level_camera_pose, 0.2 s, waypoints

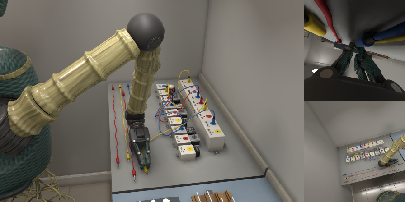R -23 780 846, 21 39 -90, 97 0 23, 12. Base. Camera 810, 0 51 86, 100 -1 0
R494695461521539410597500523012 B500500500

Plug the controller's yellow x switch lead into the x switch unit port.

R495691462521540411597500523000
